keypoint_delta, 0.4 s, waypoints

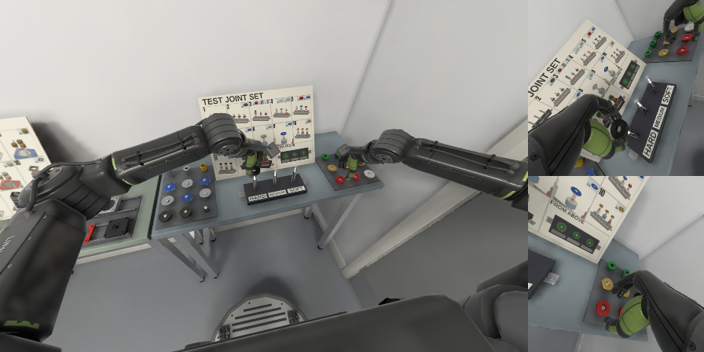R 290 461 435, 1 100 0, 1 0 100, 44, tips 15 17 124, 23 76 125, 6 76 125, -10 40 66, -22 39 60. L -33 401 388, 0 100 0, -36 0 -93, 32, tips 15 -24 124, 24 -71 125, 6 -72 125, -10 -43 56, -22 -42 51. Base. Head -10 48. Camera 1332, 0 75 67, 100 0 0

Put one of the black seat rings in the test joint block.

R499500500500499504500499495t500500499i500500500m500500500r500500500l500500500 L501507500507500515496500487t501487497i499507499m500507498r500500500l501501501 B500500500
